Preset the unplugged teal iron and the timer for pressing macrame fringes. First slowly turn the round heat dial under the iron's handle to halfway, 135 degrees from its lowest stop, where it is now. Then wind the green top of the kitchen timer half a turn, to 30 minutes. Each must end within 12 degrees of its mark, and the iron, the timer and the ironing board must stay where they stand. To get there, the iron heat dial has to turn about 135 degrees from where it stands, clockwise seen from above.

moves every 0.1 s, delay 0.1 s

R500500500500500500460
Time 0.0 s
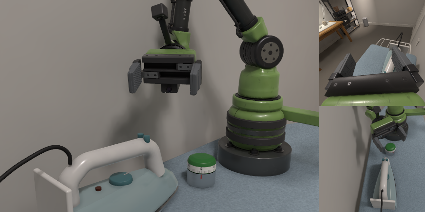C515 R501523382481521404402501520094

R500502499503500500460
R500505498507499501460
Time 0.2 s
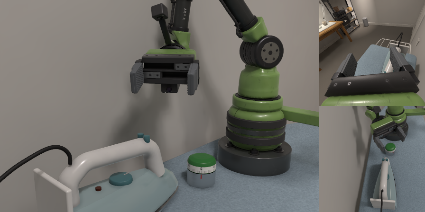C515 R501524382481522404402501520064

R501508497513499501460
R501511496518499501460
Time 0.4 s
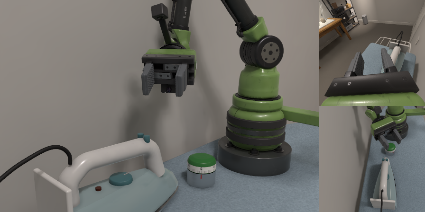C515 R501525381482529406402499519025

R501512495521500501475
R500513495522501501500
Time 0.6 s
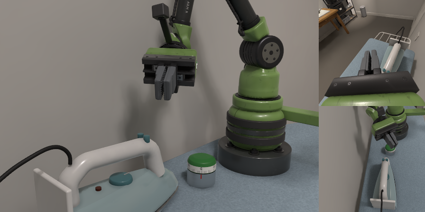C515 R501528380482543412402495518000

R500513496522502501500
R500513496522503500500
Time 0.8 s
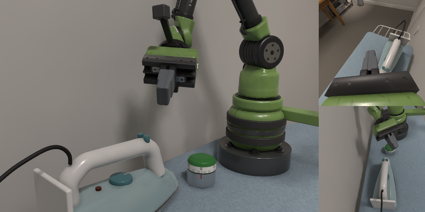C515 R501530379481552417402493518000

R500513496522505500500
R499513496521506500500
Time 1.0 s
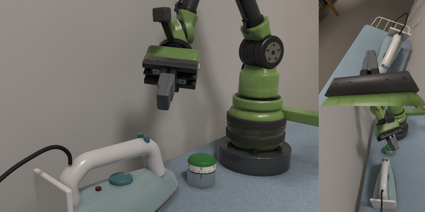C515 R501533378478566428403490520000

R499513497521508500500
R499512497520509500500
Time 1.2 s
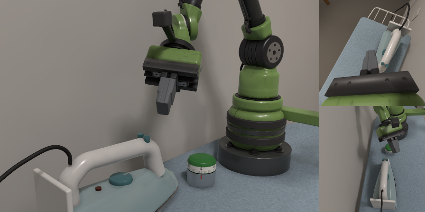C515 R501535378476572435403488522000

R499511497520510502500
R499511497519511503500
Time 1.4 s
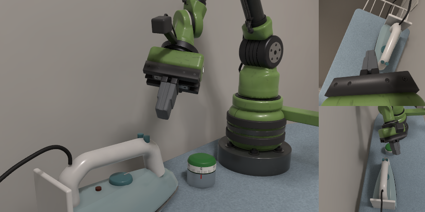C515 R501537377472580446405484526000

R500512498519511504500
R499511498518512506500
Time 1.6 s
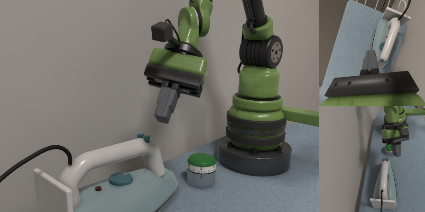C515 R501539377465586462408477532000

R498510498517512508500
R497508497515513511500
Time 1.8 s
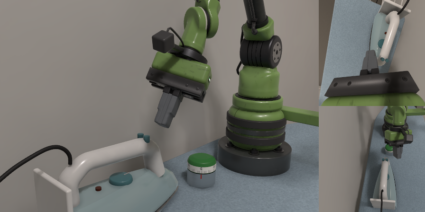C515 R500541376460587471411471535000

R497508497514513512500
R498508497513513513500
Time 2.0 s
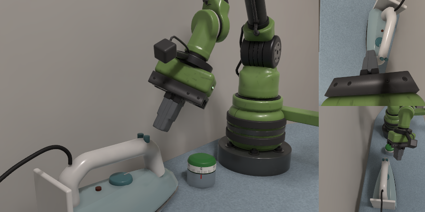C515 R500542376452586482416461539000

R498507498512512513500
R498507498512511514500
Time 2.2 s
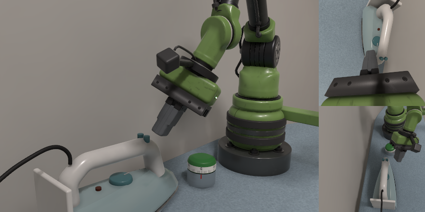C515 R499544375442582495425449542000

R498506498511511515500
R498506497511511516500
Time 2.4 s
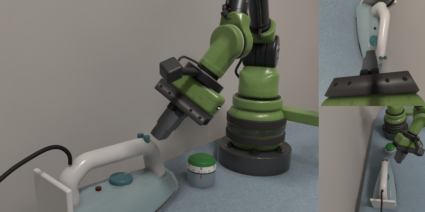C515 R499545375437577503431442543000

R498505497510510517500
R499505497510510518500
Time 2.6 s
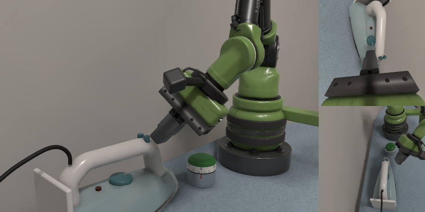C515 R499546374429570512440432543000

R499505497509509518500
R499505497509509518500
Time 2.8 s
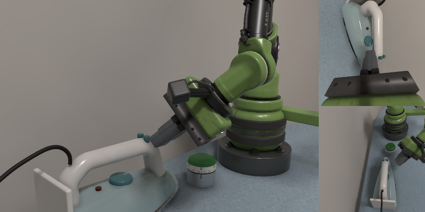C515 R499547374423560521451423542000

R499504497508508517500
R499503497506506515500
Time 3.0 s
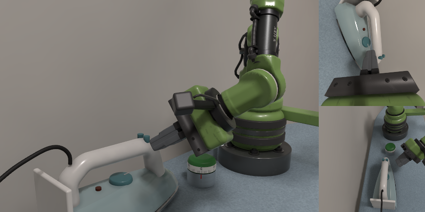C515 R498547373418550528462417540000

R500502498504504512500
R500502499503503509500
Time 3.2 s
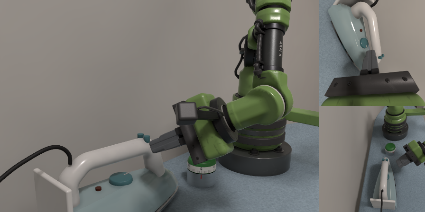C515 R498548373415543532471413539000

R500501499502502505500
R500501499501501503500
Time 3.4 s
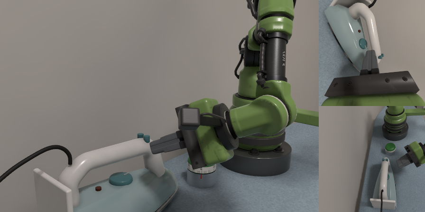C515 R498548372414538534475411538000

hold
hold
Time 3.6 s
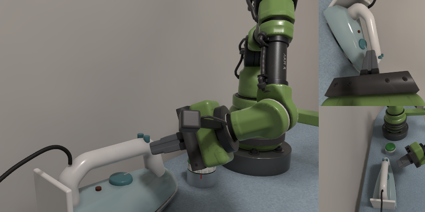C515 R498548372414537534476410538000

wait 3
R492507502
R484514504
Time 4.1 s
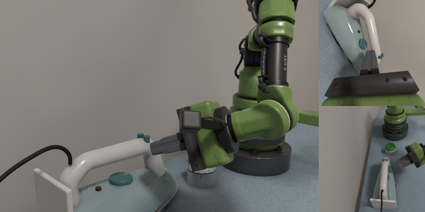C515 R498549372414538534476411538000

R477520506
R475522507
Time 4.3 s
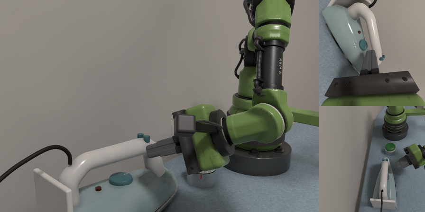C515 R495551373414537534476410537000

R476519508
R478515507
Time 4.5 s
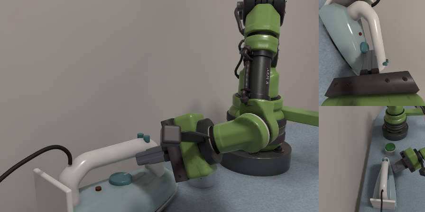C515 R490555375414537534476410537000

R483510506
R488507504
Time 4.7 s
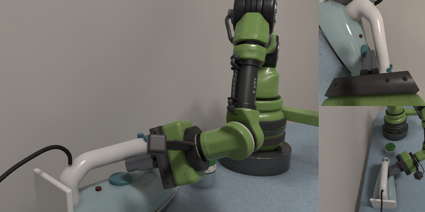C515 R486558376414537534476410537000

R493506503
R497505501
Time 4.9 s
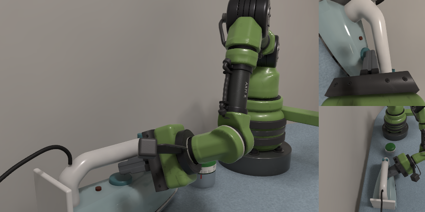C515 R484559377414538534476410538000

R499504500
R500503500
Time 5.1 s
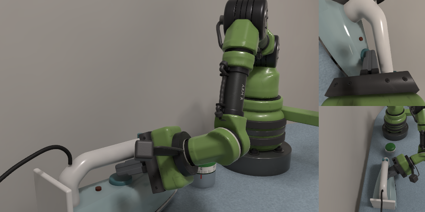C515 R484560377414537534476410538000

R500502500
R500502500
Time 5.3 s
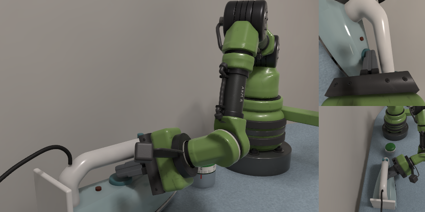C515 R484560377414537534476410537000

hold
hold
R501501499
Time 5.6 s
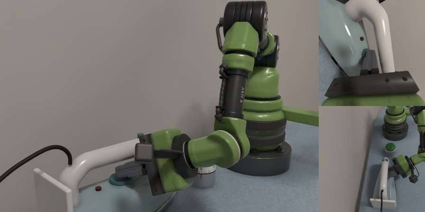C515 R484560377414537534476410537000

hold
R502502498
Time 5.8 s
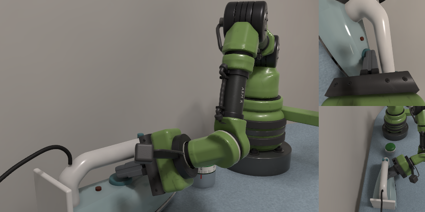C515 R484560377414537534476410537000

R502502498
R502501497
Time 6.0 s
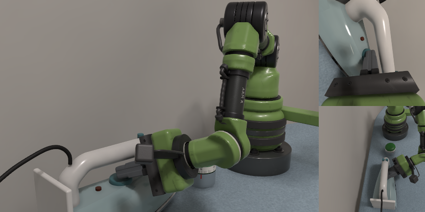C515 R484561376414537534476410537000

R502501497
R502501496
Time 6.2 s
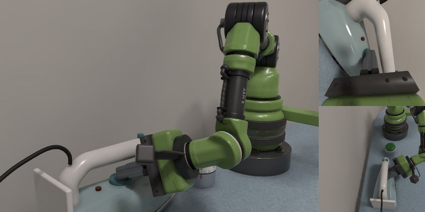C515 R484560376414537534476410537000

R501502496
R501502496
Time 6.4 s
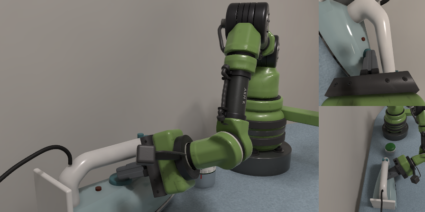C515 R484560375414537534476410537000

hold
R500502497
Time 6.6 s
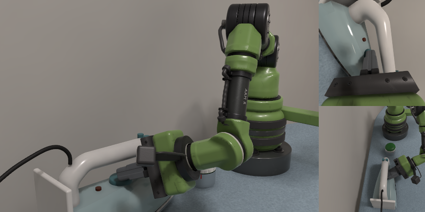C515 R484561375414537534476410537000

R500501497
R500501496
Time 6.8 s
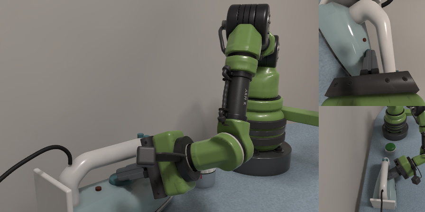C515 R484560374414537534476410537000

hold
R499502497
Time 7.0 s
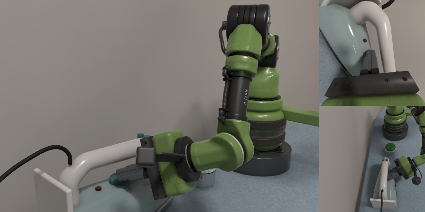C515 R484560374414537534476410537000

R499502497
R499502497
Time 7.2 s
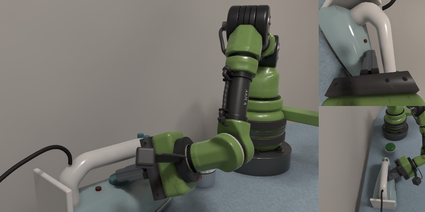C515 R484560373414537534476410537000

R499501497
R498501497
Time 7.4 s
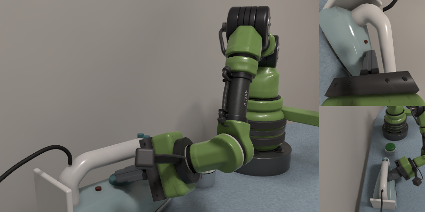C515 R484560373414537534476410537000

R498501497
R498502497
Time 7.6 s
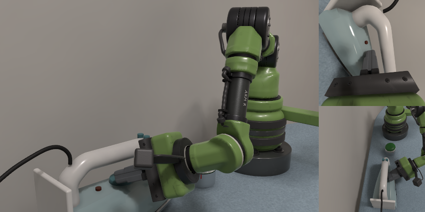C515 R484560372414537534476410537000

R498502498
R498502498
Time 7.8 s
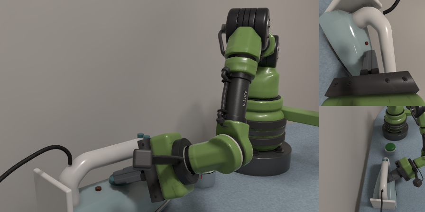C515 R483561372414537534476410537000

R497501498
R497501498
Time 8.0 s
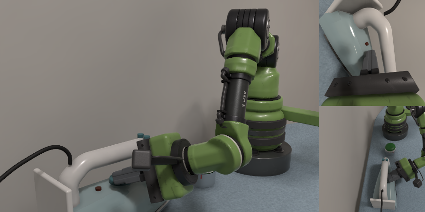C515 R483560371414537534476410537000

R497501498
R497502499
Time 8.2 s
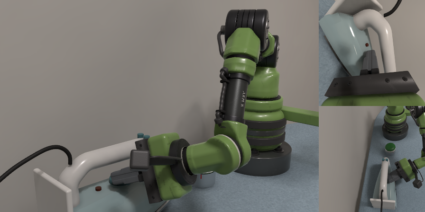C515 R482560371414537534476410537000

R497502499
R497502499
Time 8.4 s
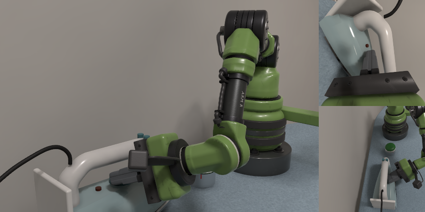C515 R482560371414537534476410537000

R497501499
R496501500
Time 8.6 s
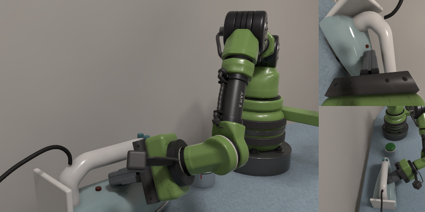C515 R481560371414537534476410537000

R496502500
R496502500
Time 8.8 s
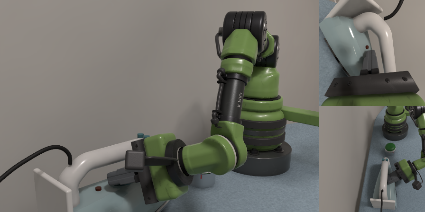C515 R481560371414537534476410537000

R497502500
R497501501
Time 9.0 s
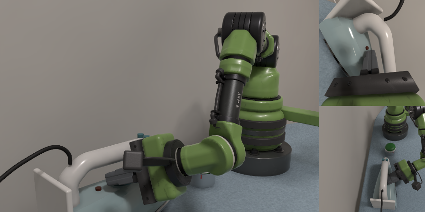C515 R480561371414537534476410537000

R496501501
R496501501
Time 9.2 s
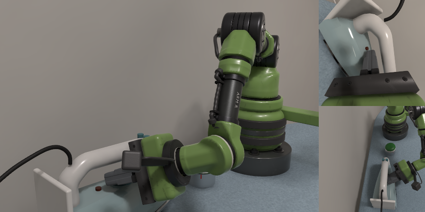C515 R480560371414537534476410537000

R496502501
R497502502
